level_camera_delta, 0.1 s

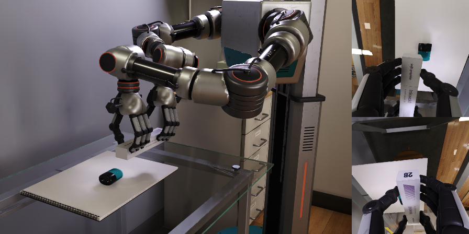R -57 398 1206, -13 97 -22, 85 0 -53, 35, tips 0 -28 145, 23 24 147, 0 25 146, -23 25 147. L -127 388 1092, 0 100 -6, -86 3 51, 35, tips 0 28 145, 23 -25 147, 0 -25 147, -23 -25 147. Base. Camera 513, 0 27 96, 100 -1 0

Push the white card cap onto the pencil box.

R498499498499500500485t500521493i500488497m500487496r500489497 L502501505501500500485t500481494i500511497m500511497r500510497 B500500500
